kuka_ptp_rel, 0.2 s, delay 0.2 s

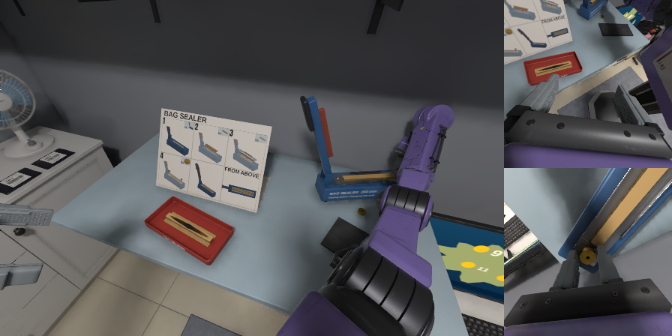R joints 4 69 -108 41 -42 140 131, 139 -848 939, 0 0 -100, 100 9 0, 33. L joints 116 48 82 98 129 83 -81, 449 47 1167, -22 -75 -62, -97 26 3, 94. Torso joints 722. Base. Camera 110 -60 1451, 54 -53 -65, -71 -71 0

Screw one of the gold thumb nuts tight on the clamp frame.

R: PTP_REL {A1 -5.92, A2 0.70, A3 0.55, A4 -0.20, A5 7.05, A6 -1.48, A7 -21.22}
L: PTP_REL {A1 -0.01, A2 0.06, A3 0.00, A4 0.09, A5 0.00, A6 -0.04, A7 0.01}
